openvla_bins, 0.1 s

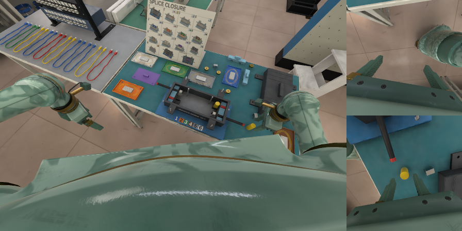R 418 44 575, 0 39 92, 41 -84 36, 46. L -354 14 505, 1 40 92, 72 63 -28, 110. Base. Camera 613, 0 -40 -92

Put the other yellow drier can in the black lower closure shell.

127 129 134 128 128 128 108 128 128 128 128 128 128 255 128 128 128
